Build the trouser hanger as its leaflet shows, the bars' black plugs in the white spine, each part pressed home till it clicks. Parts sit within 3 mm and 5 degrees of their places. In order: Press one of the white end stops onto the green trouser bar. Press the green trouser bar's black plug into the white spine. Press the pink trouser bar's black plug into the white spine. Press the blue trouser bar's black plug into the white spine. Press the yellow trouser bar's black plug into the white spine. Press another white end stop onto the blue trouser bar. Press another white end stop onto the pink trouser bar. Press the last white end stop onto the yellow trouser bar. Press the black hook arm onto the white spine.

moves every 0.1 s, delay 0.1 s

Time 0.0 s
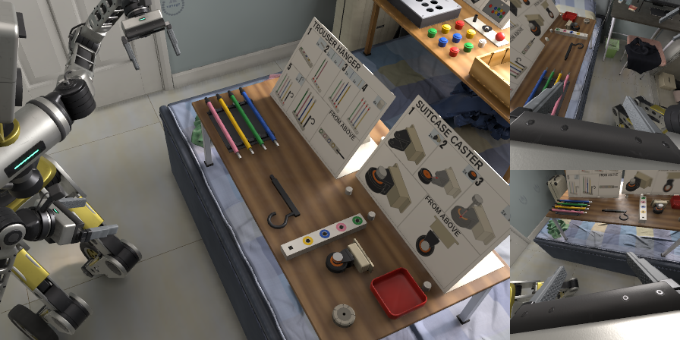C549 R415733414557560556574492434110e351757354 L434719535538563433411507456110e367738583

hold
R500498500 L500498500
R500492500e500492500 L500492500e500492500
R500484500e500484500 L500484500e500483500
R500477500e501477500 L500477500e501478500
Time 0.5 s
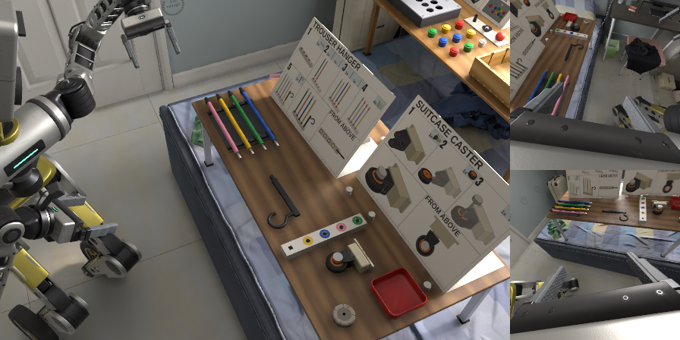C549 R415730414557560556574492434110e351756354 L434716535538563433410507456110e367737583

R500474500e502475500 L500474500e502476500
R500475500e501476500 L500475500e501476500
R500476500e500476500 L500476500e500476500
R500478500e500478500 L500478500e499477500
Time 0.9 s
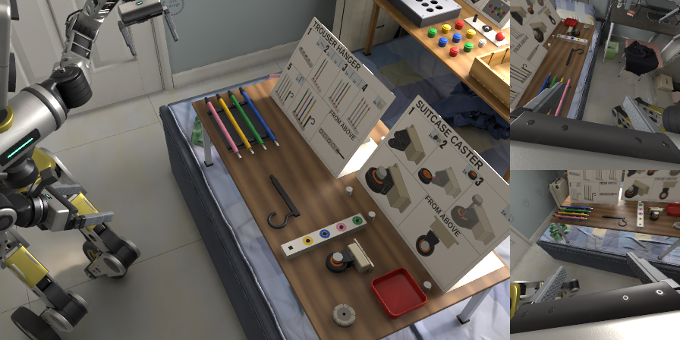C549 R415719414557560556574492434110e352745354 L434706535538563433411507456110e368727584

R500478500e500478500 L500478500e500478500
R500479500e500479500 L500479500e500479500
R500481500e498481500 L500482500e499481500
R500488500e496486500 L500488500e497486499
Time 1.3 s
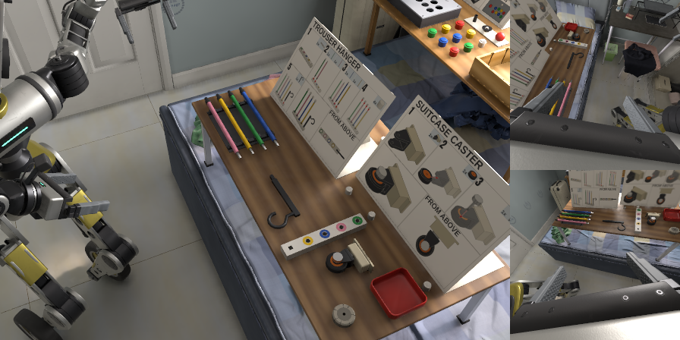C549 R415710414557560556574492434110e352736354 L434696535538563433410507456110e368717584

hold
hold
hold
hold
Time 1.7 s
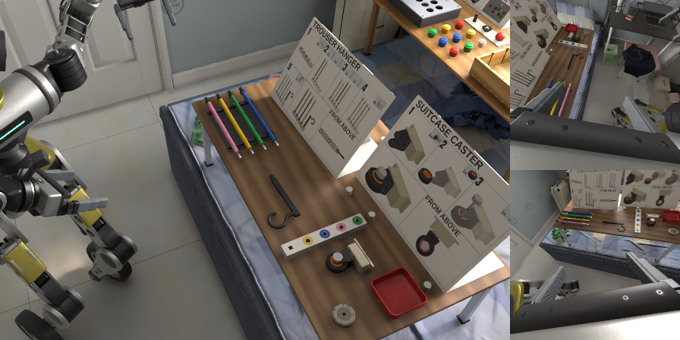C549 R415708414557560556574492434110e351732354 L434694535538563433411507456110e367714583

hold
B502500501
L500500500 B510500507
B523500516
B537501525
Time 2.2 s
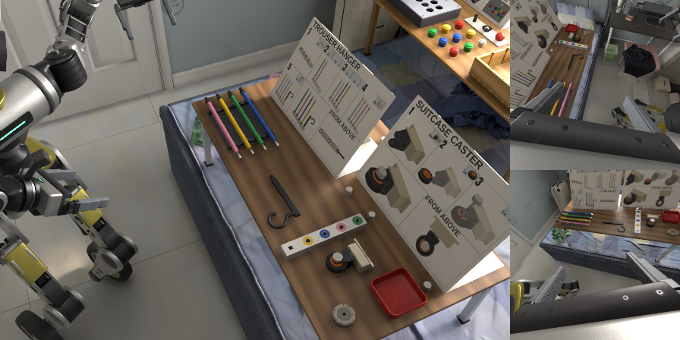C549 R416708414556560557575492434110e353732353 L435694535539563433411508455110e368714583

B549502532
L501500500 B557502538
B562502542
L500500500 B563502543
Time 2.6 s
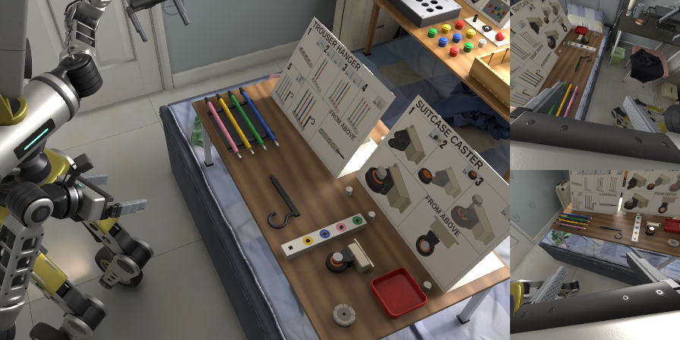C549 R438708412551560562580492441110e380732346 L445694534545563437415507448110e374714575

B562502542
R500500501 B557502539
B550502534
B539502527
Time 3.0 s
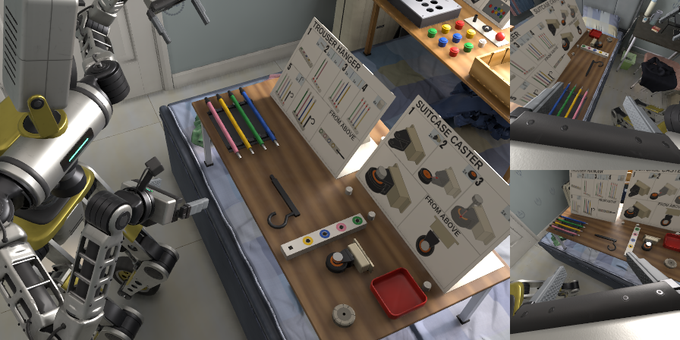C549 R467708411543560567587492452110e418732339 L460694533552563443422507437110e383714566

B527501519
B513500510
L499499500 B504500507
B501500513
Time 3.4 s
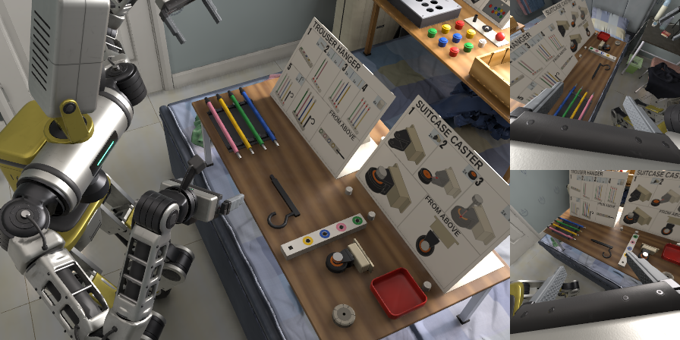C549 R482708413538560570590492457110e437732338 L467694534555563446426507433110e388714562

L500500500 B503500525
L500501500 B505500538
B507500550
L499500501 B509500559
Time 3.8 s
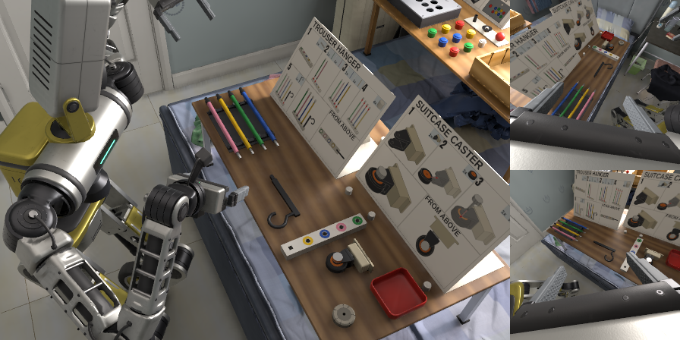C549 R484708419534560572593492463110e445732341 L461694539559563450431507428110e381714562

B510501567
B511501573
R500500501 B511501577
B512500578
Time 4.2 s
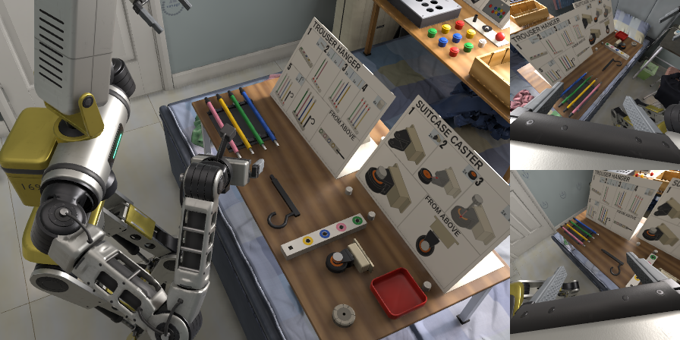C549 R492708437519560578598492482110e468732352 L446694550568563462446507416110e363714557

L500500500 B511500578
B511501576
B510501572
B509501565
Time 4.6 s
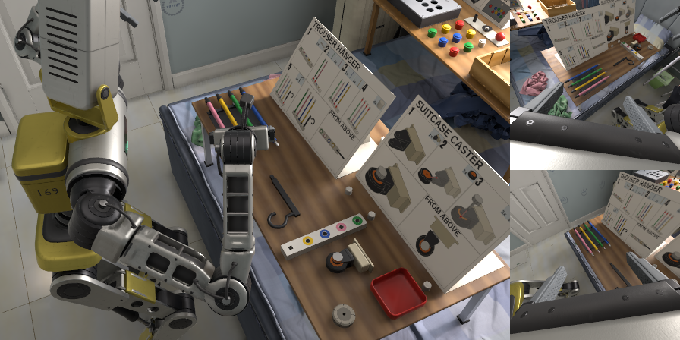C549 R496708459501560580600492505110e492732371 L425694559574563479467507406110e343714546

B508500556
B507500546
B505500536
L501500500 B503500524
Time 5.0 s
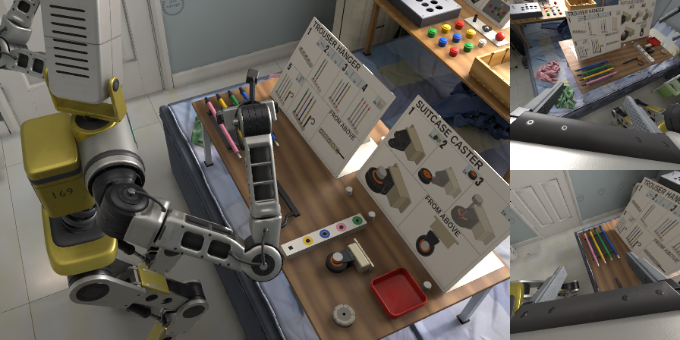C549 R495708476487560579597492522110e507732389 L409694562577563492483507402110e330714536

R500499499 B501500511
hold
L501500499
hold
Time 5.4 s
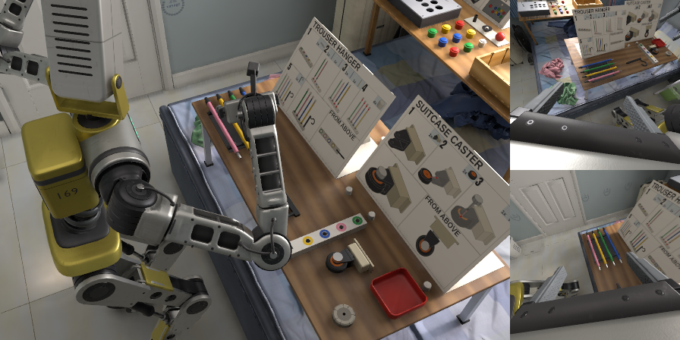C549 R495708480484560578596492526110e510732393 L404694562577563495488507401110e327714533

hold
hold
R507506498499503500460 L507506498502502502460
R516512495498506501460 L515514497504504505460
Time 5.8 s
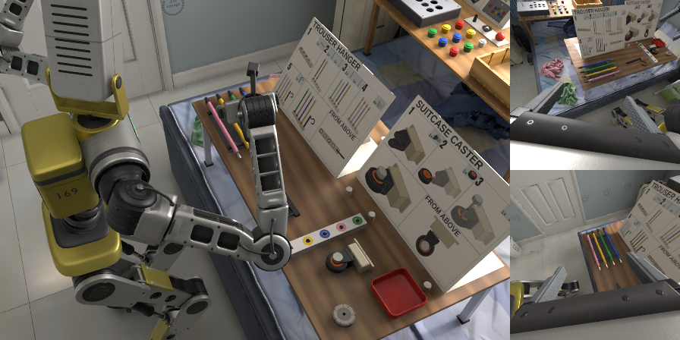C549 R495708480484560578596492526110e510732393 L405694562577564495487508401110e327714533

R526519492497509502460 L525522495506506507460
R533523490496511502463 L532528493508507509460
R539528488494513503500 L537533492510509511460
R543532487494515503500 L540536492511510512488e516488527
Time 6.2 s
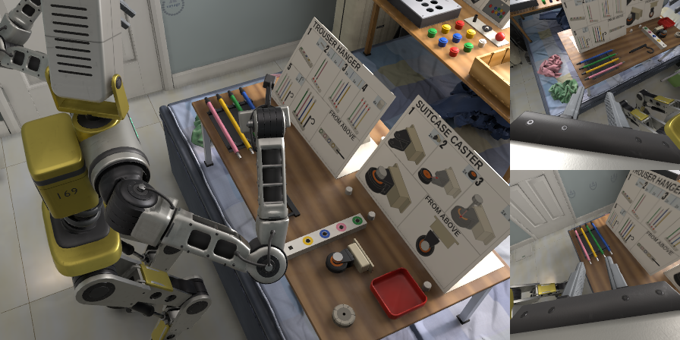C549 R507717476494564577599496512034e508735387 L416705560569573495477515404028e329712537

R545533486494516503500 L541537492511510512500
R545533486494516503500 L541537492511510512500
R544532486494516503500 L541537492511510512500
R544533485493516503500 L541537492512510512500
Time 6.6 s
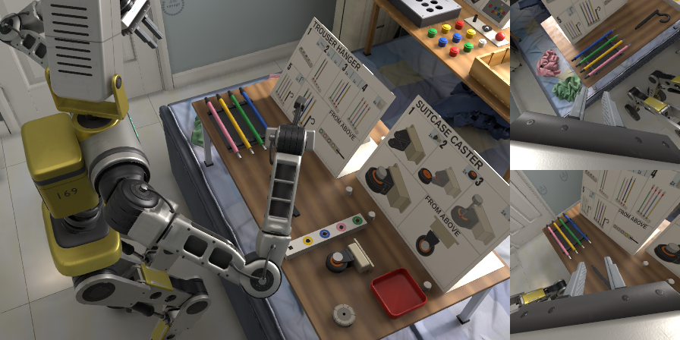C549 R526731471507571571599501489034e504738380 L434720556554584498459524412027e337705550

R544533485493516502500 L541536492512509512500
R544532485494516502500 L541536493511509512500
R544532485494516503500 L541536493511510512500
R544532485494516503500 L541535493511510512500
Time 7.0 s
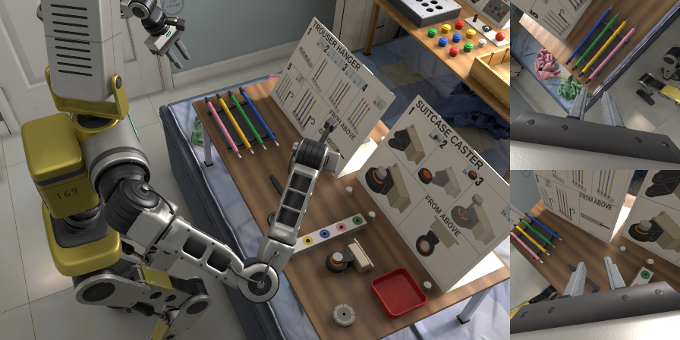C549 R545745465519577560594503466034e503739378 L451736553538592506442529424027e359703568

R543532486494515502500 L542535494511510512500
R543532485494515502500 L542535494512509512500e574520509
R543532485494516503500 L541535494512510512500e571517500
R542532485494516503500 L541534494512510512500e567516493
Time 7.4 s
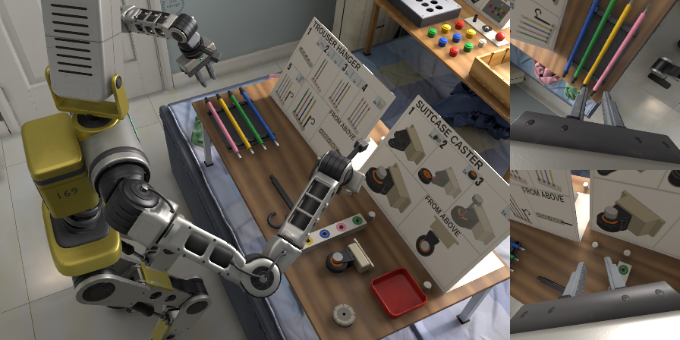C549 R563759458528583548584503446034e504739380 L469751550522596517427528438027e391712576

R538530487494514502500 L540534494511510512500
R532527489495512501500 L539533494511509512500
R523523492497509501500 L534531495509508510500
R515519495498506501500 L528527497508506508500
